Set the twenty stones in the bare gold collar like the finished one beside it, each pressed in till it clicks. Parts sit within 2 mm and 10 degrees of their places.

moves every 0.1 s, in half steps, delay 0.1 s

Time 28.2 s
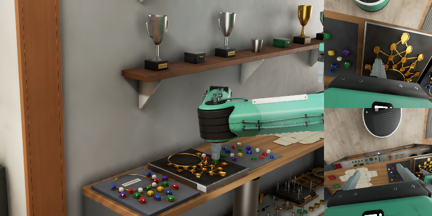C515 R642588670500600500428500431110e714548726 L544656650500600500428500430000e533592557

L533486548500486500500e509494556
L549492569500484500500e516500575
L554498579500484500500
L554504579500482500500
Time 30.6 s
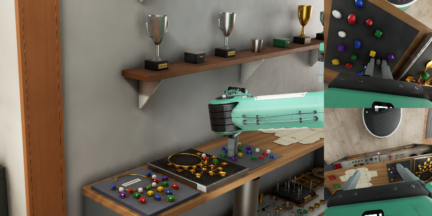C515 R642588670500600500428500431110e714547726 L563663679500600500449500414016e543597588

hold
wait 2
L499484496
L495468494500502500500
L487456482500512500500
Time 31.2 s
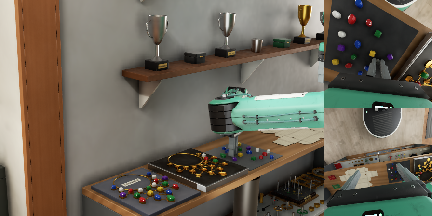C515 R642588670500600500428500431110e714547726 L563662678500600500449500414013e543596587

L475454466500522500500
L456462448500526500500
L442476436500528500500
L436488428499528498500e473486427
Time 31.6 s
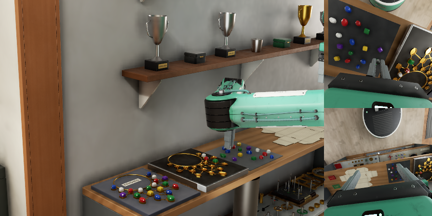C515 R642588670499600500428499431110e714547726 L557653672499600501437500422013e539592580

L437496425499528498500e477486430
L440502430500528500500
L446504438500526500500
L459506451500524500500
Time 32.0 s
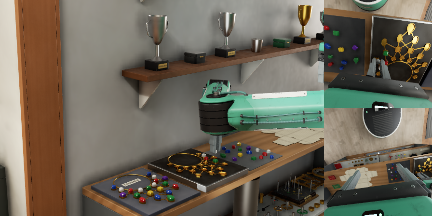C515 R642588670500600500428500431110e714547726 L543652656500600501422501438013e533589563

L469504465498522501500
L483500480498514501500
L494498492
L500498497
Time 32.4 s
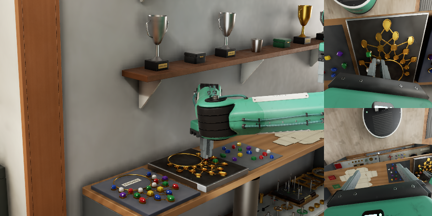C515 R642588670500600500428500431110e714547726 L536653648500600500413500451013e532589555

hold
hold
hold
L503508500
L503516500
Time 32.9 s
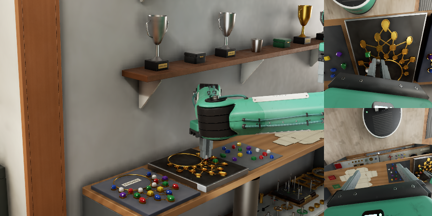C515 R642588670500600500428500431110e714547726 L535654648500600500413500451013e532589555

L502518499
L502514499
hold
L502500499501502502510
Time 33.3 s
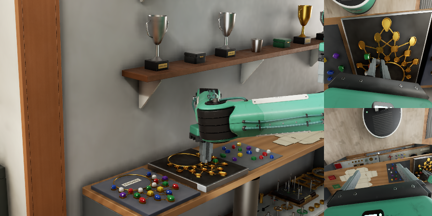C515 R642588670500600500428500431110e714547726 L535657648500600500413500451013e532591555

L502500499501502502506
L502500499500500500500
hold
hold
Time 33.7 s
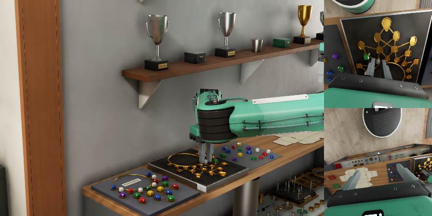C515 R642588670500600500428500431110e714547726 L535658648500600500413500451019e532592555

hold
L502494499
L502486499
L502480499
L502484499
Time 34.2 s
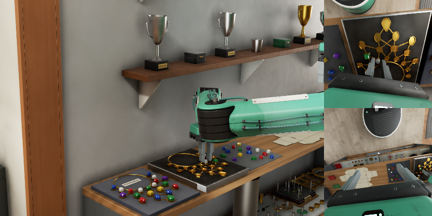C515 R642588670500600500428500431110e714547726 L535656648500600500413500451019e532591555

L502490499
hold
L502498499
L502500499500500500481
hold
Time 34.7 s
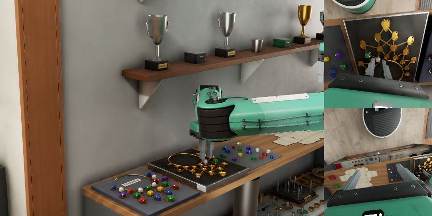C515 R642588670500600500428500431110e714547726 L536655648500600500413500451019e532590555

L502498499
hold
hold
L502502499
L502508499
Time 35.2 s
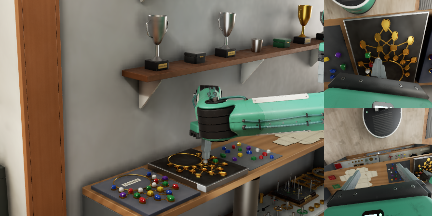C515 R642588670500600500428500431110e714547726 L536655648500600500413500451000e532590555

L502512499
L502512499
L502516499e501502504
L502520499
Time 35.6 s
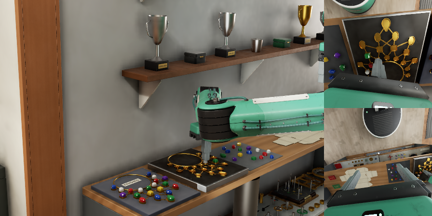C515 R642588670499600500428500431110e714547726 L536656648500600501413500451000e532591555

hold
hold
L502508499
L502498499
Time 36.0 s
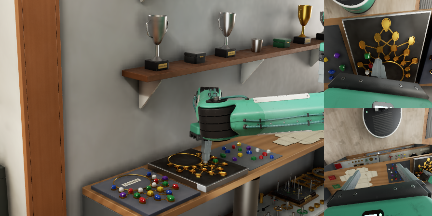C515 R642588670499600500428500431110e714548726 L536656648499600500413500451000e532590555

L502490499
L507484502502502499523
L526482515500512500500
L549486533501522502500
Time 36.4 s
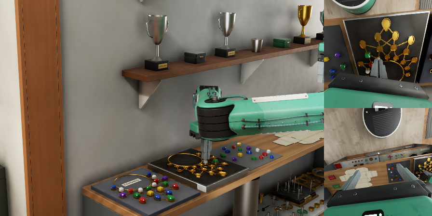C515 R642588670500600500428500431110e714548726 L536655648500600500412501452012e532590555

L570492550501526502500
L581498559500528500500e515502574
L581504559500528500500e518502574
L575508554500526500500e521506572
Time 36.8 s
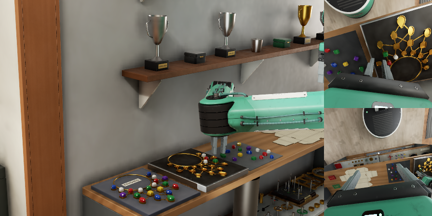C515 R642588670500600500428500431110e714547726 L550653658500600500405500469023e534590566

L560508540500524500500
L543506528500522500500
L524502515502512499500
L509500506502504499500
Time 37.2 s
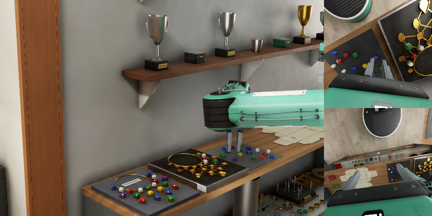C515 R642588670500600500428500431110e714547726 L563655668500600500401500488023e538591578

hold
hold
hold
L500516497
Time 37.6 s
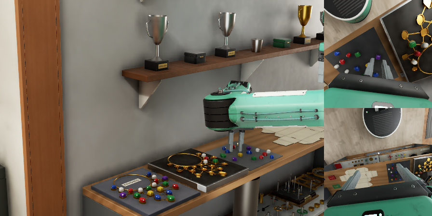C515 R642588670500600500428500431110e714547726 L564655669500600501401500490023e538592579

L500532497
L500532497
L502524499
L502514499
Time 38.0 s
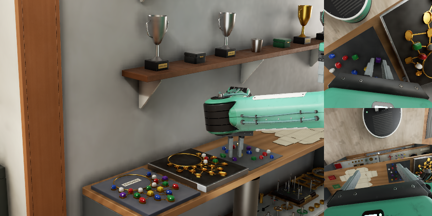C515 R642588670500600500428500431110e714547726 L564661669500600501401500490023e539594579

L500508497
hold
hold
L502498499500500500477
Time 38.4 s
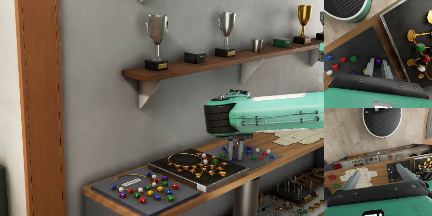C515 R642588670500600500428500431110e714547726 L564663669500600501401500490023e539596579

hold
hold
hold
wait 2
L499488498
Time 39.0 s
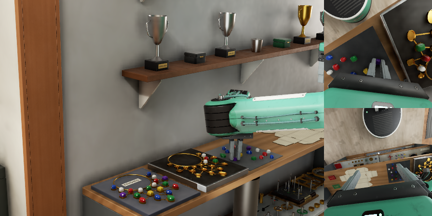C515 R642588670500600500428500431110e714547726 L564663669500600500401500490014e539596579

L498478497500498500500
L494470495500486500500
L490466493500472500500
L476462488500464500500e493482490
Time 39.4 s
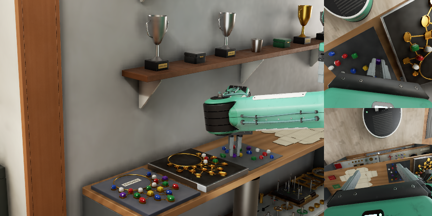C515 R642588670500600500428500431110e714547726 L563659668500600500402500482014e539594578

L464462482500464500500e489478478
L456474478500464500500
L450488477500464500500
L452500479500464500500
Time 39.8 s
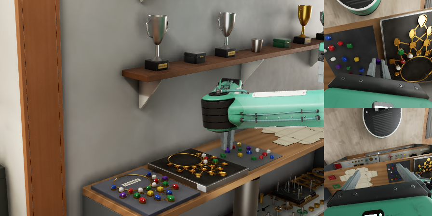C515 R642588670500600500428500431110e714547726 L555652665500600500410501456014e536590574

L454504479501466502500
L465504483501468502500
L476502488500472500500
L487500492498482501500
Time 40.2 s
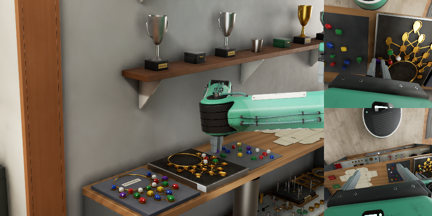C515 R642588670500600500428500431110e714547726 L545653661500600501425501434014e535591568

hold
L502498499500498500500
hold
hold
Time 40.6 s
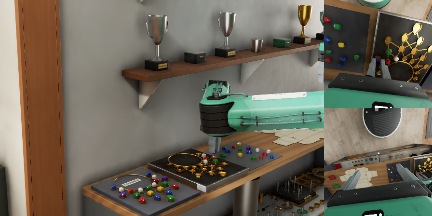C515 R642588670500600500428500431110e714547726 L544653660500600500429500430014e535591567

L502508499
L503518498
L503518498
L502512499
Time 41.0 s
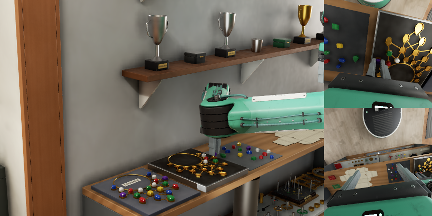C515 R642588670500600500428500431110e714547726 L544656660500600500429500430014e535592567

L500506500
L502502499500500500510
L500500497500500500506
hold
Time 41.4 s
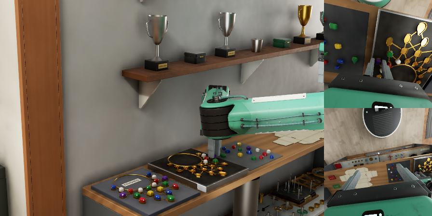C515 R642588670500600500428500431110e714547726 L544658660500600500429500430023e535593567

hold
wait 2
L502494499
L502486499e499488506
L502480499
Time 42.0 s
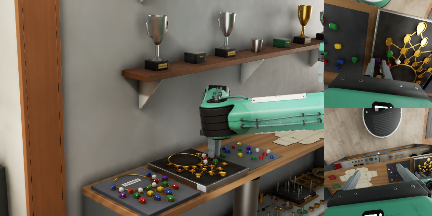C515 R642588670500600500428500431110e714547726 L544657660500600500429500430020e535593567

L502484499
L502492499
hold
hold
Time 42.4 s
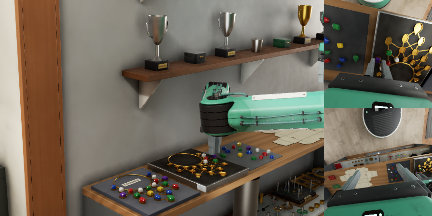C515 R642588670500600500428500431110e714547726 L544655660500600500429500430020e535591567

L502498499500500500480
hold
hold
hold
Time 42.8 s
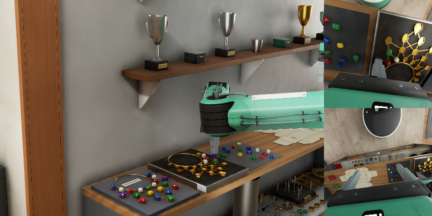C515 R642588670500600500428500431110e714547726 L544655660500600500429500430000e535591567

L502500499
L502504499
L502508499
L500512497
L500512497
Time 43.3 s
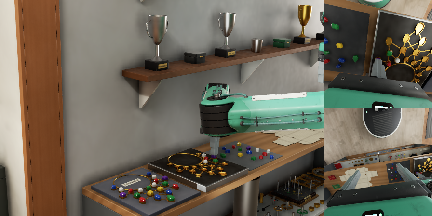C515 R642588670500600500428500431110e714547726 L544656660500600500429500430000e535592568

L500516497
L500520497
hold
hold
L500508497
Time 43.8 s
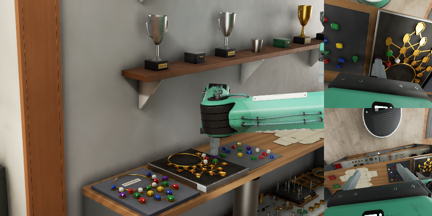C515 R642588670499600500428500431110e714547726 L544656660500600501429500430000e535592568

L500498497
L503490498
L504484502501500502527
L516482518501502502500
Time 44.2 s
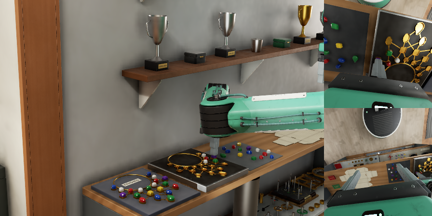C515 R642588670500600500428500431110e714548726 L544656660500600500429500430000e535592568

L529486539500504500500
L538498554
L540508560500504500500e523504565
L534510549e522502556
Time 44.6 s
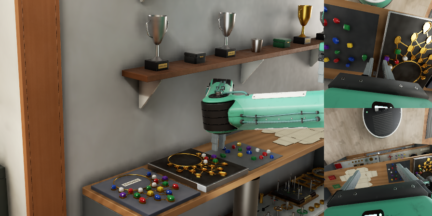C515 R642588670500600500428500431110e714547726 L549653668500600500427500431027e537592576

L526504535
L514502519502502499500
hold
L502498499
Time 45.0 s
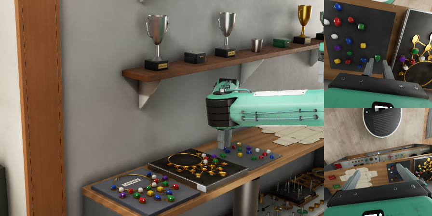C515 R642588670500600500428500431110e714547726 L555655677500600500426500433027e541592584

hold
L502498499
hold
L500502497
L500516497
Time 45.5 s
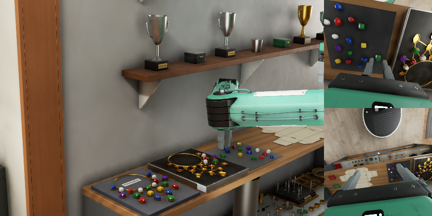C515 R642588670500600500428500431110e714547726 L555655677500600500426501433027e541592584

L502530499501498502500
L502532499
L500524497
L500514497
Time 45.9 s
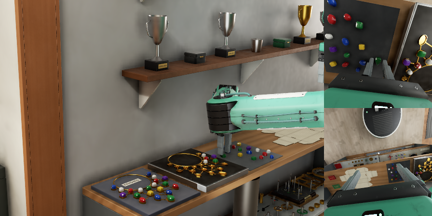C515 R642588670500600500428500431110e714547726 L555661677500600501426500432027e541595585

L502506499
hold
hold
L500498497500500500473
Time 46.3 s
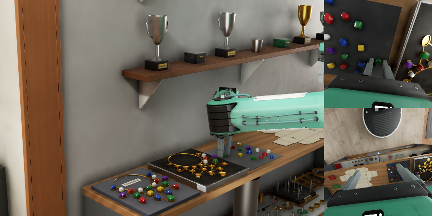C515 R642588670500600500428500431110e714547726 L555663677500600501426500432027e542596585

hold
hold
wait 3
L499484496
L500468490
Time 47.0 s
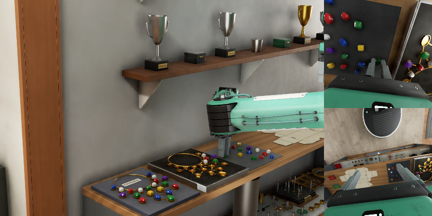C515 R642588670500600500428500431110e714547726 L555663677500600501426500432017e542596585

L499456476500498500500
L496452458
L491460434e474476442
L488476414
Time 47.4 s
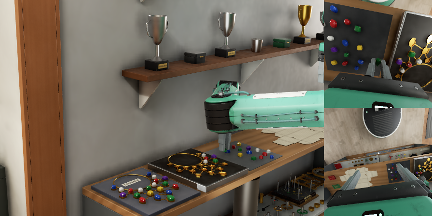C515 R642588670500600500428499431110e714547726 L555655672500600501427500432017e539593579

L487490402499498498500
L488496400
L489498401
L490500403498498501500
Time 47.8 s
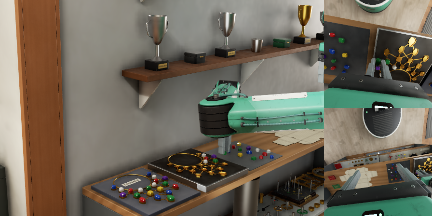C515 R642588670500600500428500431110e714547726 L552652652500600501427501431017e533591560

L491504407e494492415
L490506416
L493504433
L497504452500498500500
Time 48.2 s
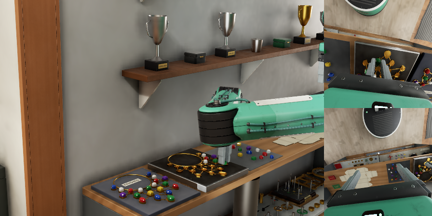C515 R642588670500600500428500431110e714548726 L549653632499600501428500431017e531589540

L498502474
L500500490
L502498499
hold
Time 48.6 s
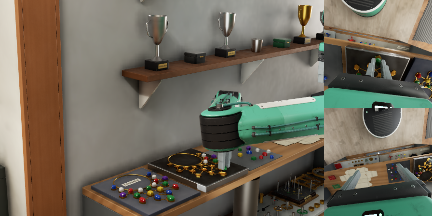C515 R642588670500600500428500431110e714548726 L548653625500600501429500430017e532589533

hold
L502498499
hold
L502502499
L502512499
L503516500
L503516500
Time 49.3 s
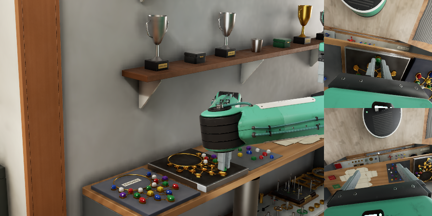C515 R642588670500600500428500431110e714548726 L548655625500600501429500430017e532590533

L502510499
L502504499
L502500499500500500510
L502500499500500500506
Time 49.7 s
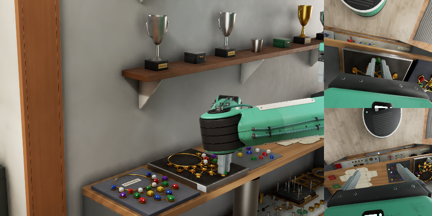C515 R642588670500600500428500431110e714548726 L548657625500600501429500430017e532591533

hold
hold
hold
hold
L502490499
